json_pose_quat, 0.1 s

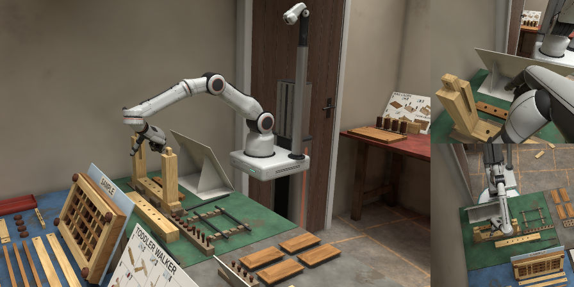R 614 -186 994, 3 -51 -86, -100 -3 -1, 99, tips 21 -15 175, 21 147 177, 9 62 105, -14 57 94, -30 55 85. Base. Camera 1351 1583 1595, -52 -81 -29, -84 54 0
{"arm": {"position": [0.614, -0.186, 0.994], "rotation": [0.178, 0.691, -0.674, 0.192], "gripper": 0.099, "thumb": [0.021, -0.015, 0.175], "index": [0.021, 0.147, 0.177], "middle": [0.009, 0.062, 0.105], "ring": [-0.014, 0.057, 0.094], "little": [-0.030, 0.055, 0.085]}, "base": [0.000, 0.000, 0.000]}

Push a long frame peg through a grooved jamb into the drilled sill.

{"arm": {"position": [0.614, -0.186, 0.984], "thumb": [0.022, -0.016, 0.175], "index": [0.021, 0.148, 0.177]}}
